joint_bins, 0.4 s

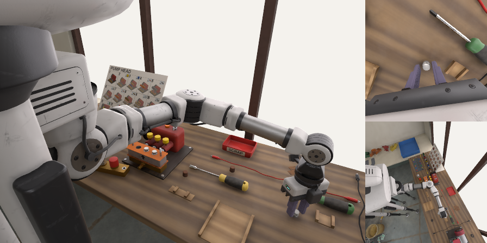R joints 4 84 97 88 96 83 43, 610 -421 25, 0 0 -100, 69 -73 0, 30. Torso joints 659. Base. Camera 51 -349 567, 77 44 -47, 49 -87 0

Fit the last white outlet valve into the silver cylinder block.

128 128 128 128 128 128 128 23 128 128 128 128
